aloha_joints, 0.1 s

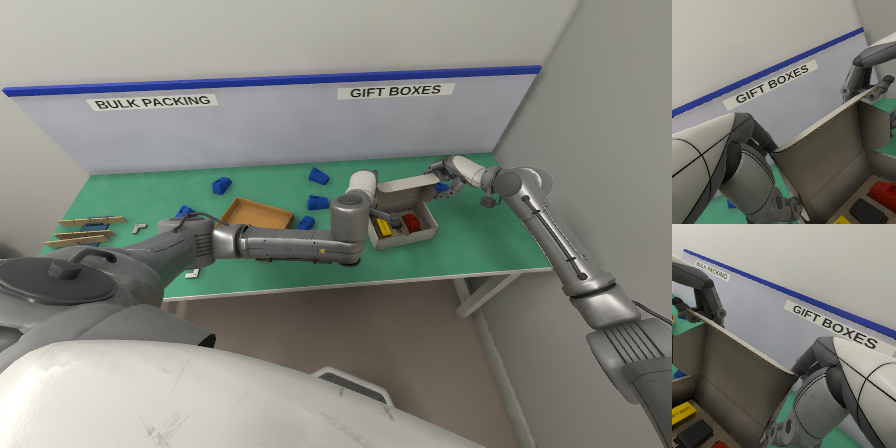R joints 39 29 -35 88 73 -44 -16, 722 -45 148, 9 46 -88, 59 69 42, 26, tips 14 21 134, 16 81 136, 7 47 80, -11 43 71. L joints 32 35 -64 113 -18 -81 96, 626 100 149, 45 -11 -89, -88 -25 -41, 26, tips 14 -22 134, 16 -80 135, 7 -47 80, -11 -43 71. Torso joints 666. Base. Head 20 54. Camera 125 25 700, 55 20 -81, 34 -94 0
[0.564, 0.604, -1.113, 1.980, -0.317, -1.409, 1.674, 0.25, 0.014, -0.022, 0.134, 0.016, -0.080, 0.135, 0.007, -0.047, 0.080, -0.011, -0.043, 0.071, 0.689, 0.512, -0.604, 1.529, 1.277, -0.773, -0.277, 0.25, 0.014, 0.021, 0.134, 0.016, 0.081, 0.136, 0.007, 0.047, 0.080, -0.011, 0.043, 0.071, 0.666, 0.000, 0.000, 0.000, 0.351, 0.937]

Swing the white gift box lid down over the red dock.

[0.536, 0.626, -1.113, 1.987, -0.308, -1.316, 1.687, 0.24, 0.014, -0.022, 0.134, 0.016, -0.080, 0.135, 0.007, -0.047, 0.080, -0.011, -0.043, 0.071, 0.707, 0.521, -0.599, 1.478, 1.423, -0.833, -0.385, 0.24, 0.014, 0.021, 0.134, 0.016, 0.080, 0.135, 0.007, 0.047, 0.080, -0.011, 0.044, 0.071, 0.666, 0.000, 0.000, 0.000, 0.349, 0.937]
